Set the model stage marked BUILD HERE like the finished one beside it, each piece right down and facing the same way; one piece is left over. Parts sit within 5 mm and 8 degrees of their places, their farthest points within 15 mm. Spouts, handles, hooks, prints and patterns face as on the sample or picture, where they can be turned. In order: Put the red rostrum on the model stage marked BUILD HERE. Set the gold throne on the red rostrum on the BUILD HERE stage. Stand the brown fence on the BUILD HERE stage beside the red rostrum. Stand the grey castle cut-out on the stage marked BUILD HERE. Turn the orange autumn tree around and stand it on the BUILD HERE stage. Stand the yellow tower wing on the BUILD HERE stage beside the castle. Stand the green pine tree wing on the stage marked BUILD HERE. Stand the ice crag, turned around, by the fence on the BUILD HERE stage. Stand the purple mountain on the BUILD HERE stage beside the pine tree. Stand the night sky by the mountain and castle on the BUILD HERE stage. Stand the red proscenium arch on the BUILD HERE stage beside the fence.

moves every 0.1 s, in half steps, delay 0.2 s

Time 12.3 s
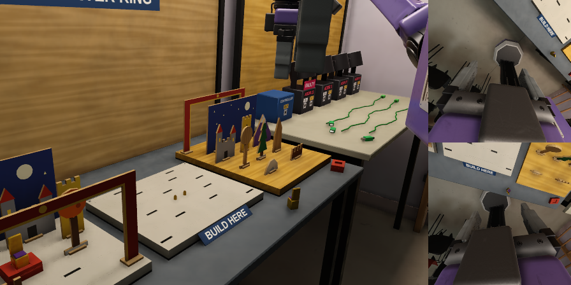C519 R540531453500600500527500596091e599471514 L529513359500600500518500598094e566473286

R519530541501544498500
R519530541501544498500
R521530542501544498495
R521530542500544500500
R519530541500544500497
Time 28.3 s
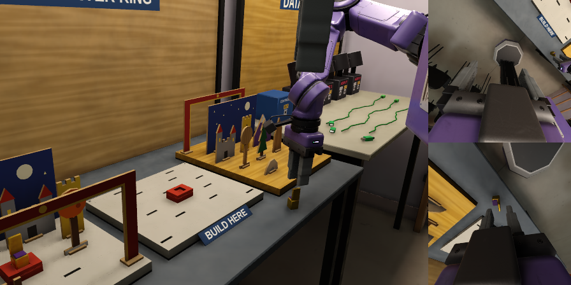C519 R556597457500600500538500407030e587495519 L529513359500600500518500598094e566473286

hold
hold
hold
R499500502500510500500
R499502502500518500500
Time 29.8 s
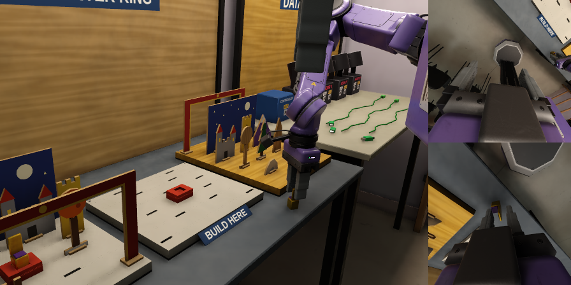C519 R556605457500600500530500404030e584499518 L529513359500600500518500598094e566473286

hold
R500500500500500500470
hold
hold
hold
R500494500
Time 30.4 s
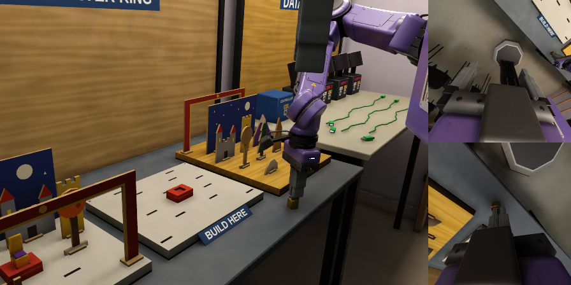C519 R556605457500600500529500404004e584499518 L529513359500600500518500598094e566473286

R501484498
R494472498500506500500
R481462499500516500500
R470462500499526502500
R464468501499536502500
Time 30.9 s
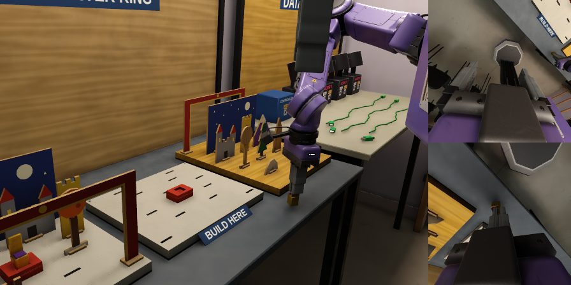C519 R555601457500600500526500403004e586497518 L529513359500600500518500598094e566473286

R462478502500542503500
R460482501500544503500
R460484501500544503500
R460486501498544503500
R460488501498544503500
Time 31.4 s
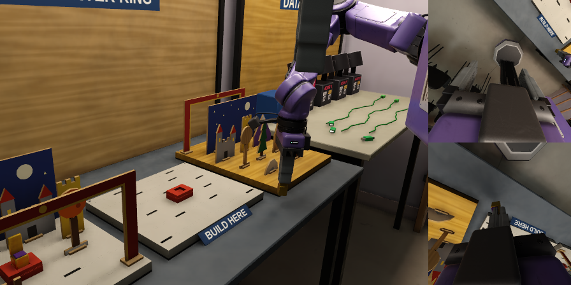C519 R546595457498600500494500400004e585496518 L529513359500600500518500598094e566473286

R460488501498544503500
R459488502498544503500
R459488502498544503500
R459490502498544503500
R458490499498544503500
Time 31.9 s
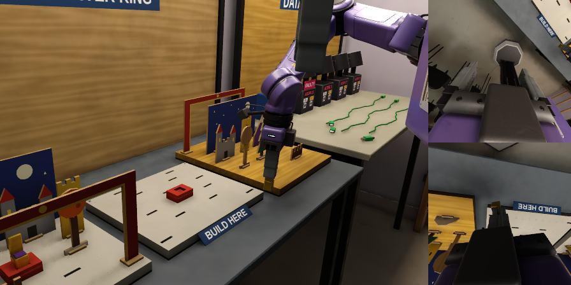C519 R536592458496600499459498409004e583497517 L529513359500600500518500598094e566473286

R458490499498544503500
R458492499498544503500
R459492502498544503500
R459492502496544502500
R459490502496544502500
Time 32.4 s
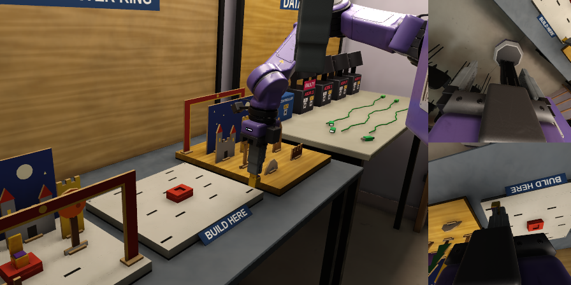C519 R527590458493600499430495429004e580498515 L529513359500600500518500598094e566473286

R457492501496544502500
R457492501498544503500
R458492499496544502500
R460492501495544504500
R457492501495544504500
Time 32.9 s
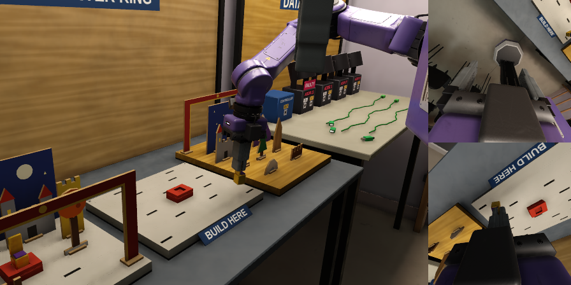C519 R517588458491600499410492458004e576500512 L529513359500600500518500598094e566473286

R459494502495544504500
R457494501496544502500
R457496501496544502500
R457494501495544504500
R457494501495544504500
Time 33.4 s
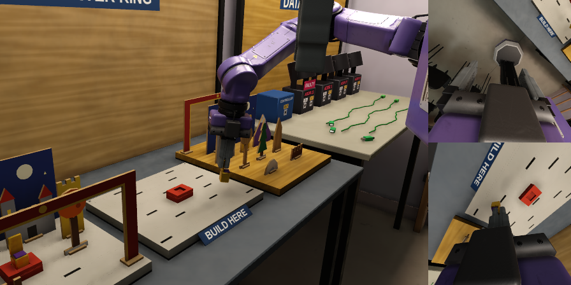C519 R507587458489599499401489493004e573501509 L529513359500600500518500598094e566473286

R459496502493544503500
R457496501493544503500
R458496499493544503500
R457498501495544504500
R457498501495542504500
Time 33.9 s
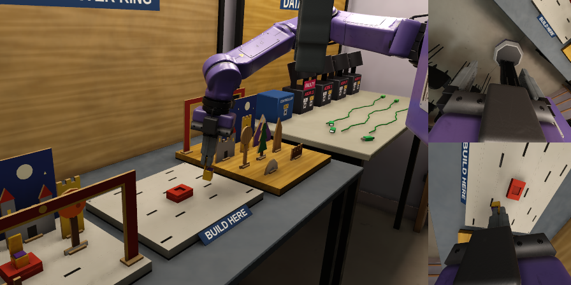C519 R497586458487599498405488529004e569503505 L529513359500600500518500598094e566473286

R456502503493542503500
R454504501493542503500
R454512501494536501500
R458524499496524502500
R468530499
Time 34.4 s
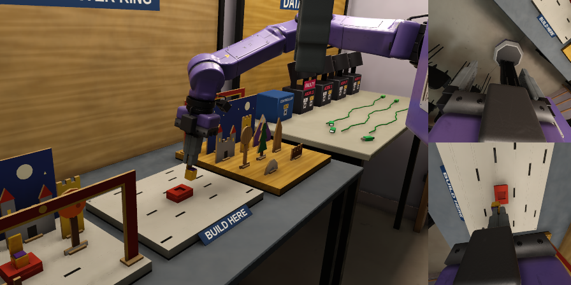C519 R487587458485599498420489559004e564507500 L529513359500600500518500598094e566473286

R483530500
R493520503
hold
hold
hold
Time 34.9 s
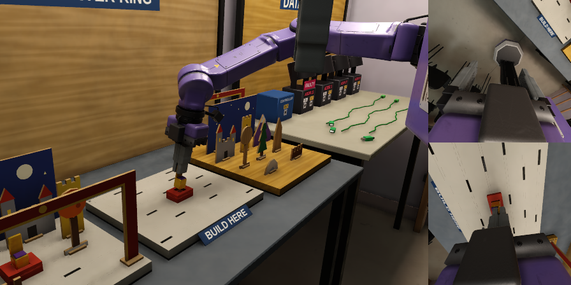C519 R483592458484599498423489563004e562511497 L529513359500600500518500598094e566473286

hold
R498504499500502500500
R498508499
hold
hold
R507500500
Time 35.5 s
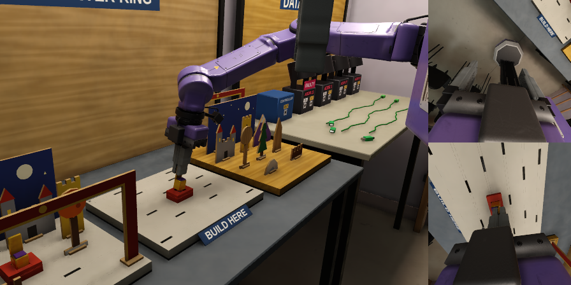C519 R482593458484599498424489563004e561511496 L529513359500600500518500598094e566473286

R514500501
hold
R506502502501502498500
R502506501502502494500
R500508500503500490500
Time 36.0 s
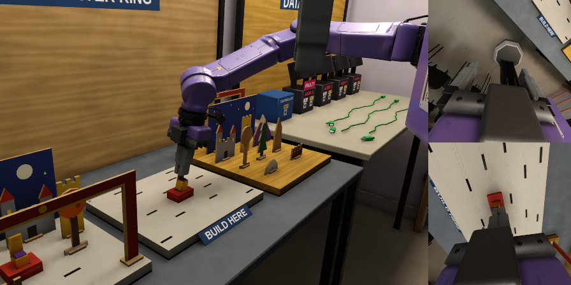C519 R484593458483599498424488564004e562511498 L529513359500600500518500598094e566473286

R494510501502500484500
R493510500502500480500
R490510500502500480500
R491508499502500484500
R493504500500500490500
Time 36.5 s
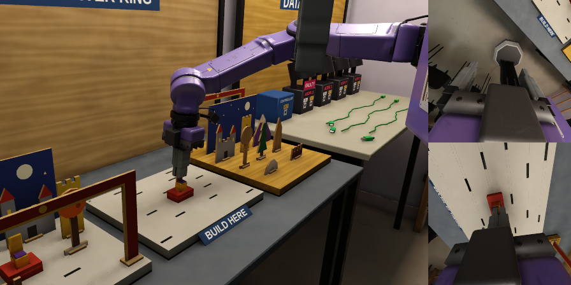C519 R482595458496600500423496564004e558513490 L529513359500600500518500598094e566473286

hold
hold
hold
hold
R500500500502500501526
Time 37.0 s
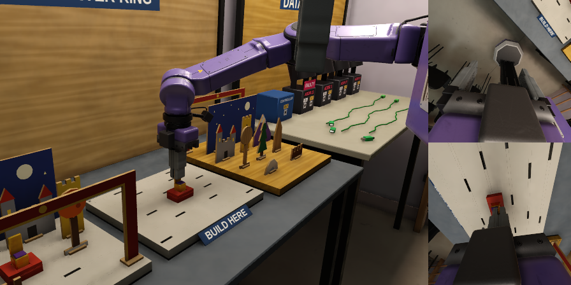C519 R481595458500600500423500564004e556514486 L529513359500600500518500598094e566473286

hold
hold
R500500500
R500498500
R500490500
R502480501
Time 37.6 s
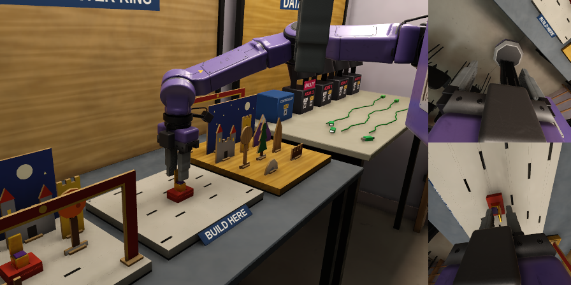C519 R481596458499600501423499564030e556514486 L529513359500600500518500598094e566473286

R508462503
R515448506
R535442516
R559446528
R583460538498500499500
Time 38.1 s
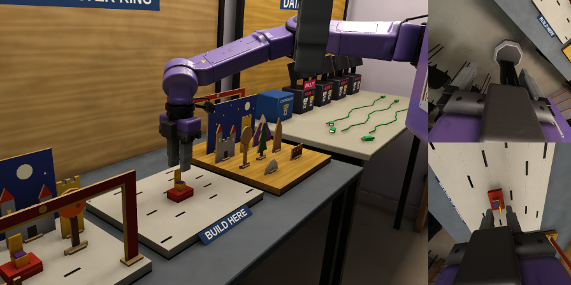C519 R484587459499600501423499563030e559508491 L529513359500600500518500598094e566473286

R602472547
R611488551
R614498553
R614506553
R613510555
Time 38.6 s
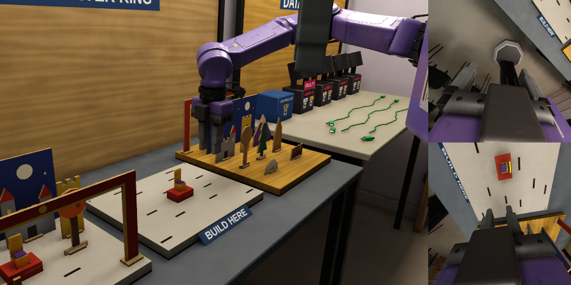C519 R509581471499600500423499563030e575501512 L529513359500600500518500598094e566473286

R611512558
R609512564
R606514572
R601514578
R596514582
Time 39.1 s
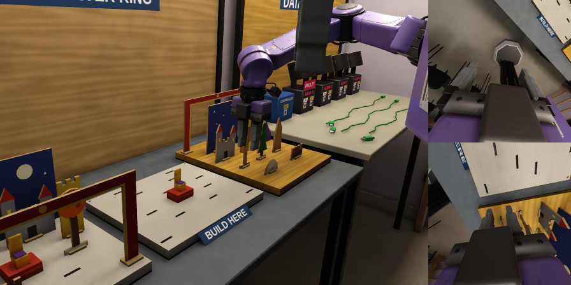C519 R531583484499600500423499564030e600503526 L529513359500600500518500598094e566473286

R591514586
R585514591
R581514596
R579516599
R578522601
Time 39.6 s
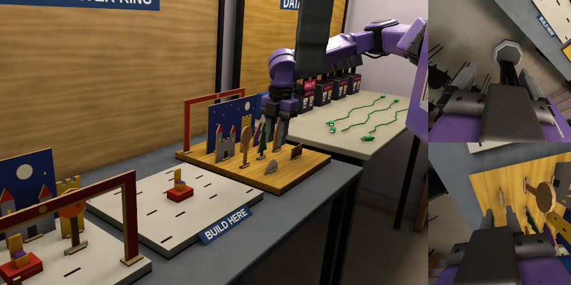C519 R551586504499600500423499563030e630513530 L529513359500600500518500598094e566473286

R574526598
R571532596501498498500
R562540585
R553548570
R536552549
